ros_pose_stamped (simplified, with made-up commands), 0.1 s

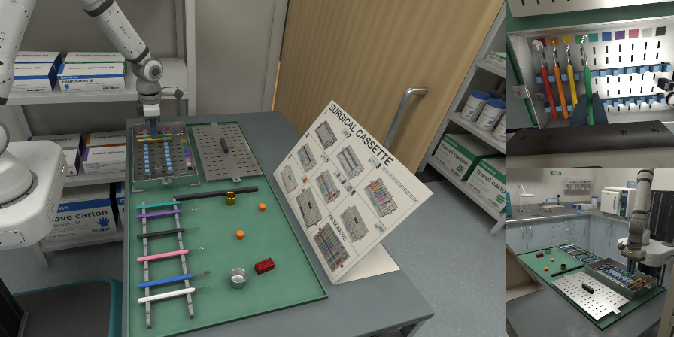R 434 234 65, 0 -1 -100, 0 -100 1, 8. Base. Camera 436 -720 640, 29 75 -60, 95 -29 10
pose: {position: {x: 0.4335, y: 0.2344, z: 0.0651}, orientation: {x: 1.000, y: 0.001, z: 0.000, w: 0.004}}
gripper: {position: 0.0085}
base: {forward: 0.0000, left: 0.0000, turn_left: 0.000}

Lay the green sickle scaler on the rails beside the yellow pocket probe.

pose: {position: {x: 0.4346, y: 0.2424, z: 0.0484}, orientation: {x: 1.000, y: 0.001, z: 0.001, w: 0.001}}
gripper: {position: 0.0005}
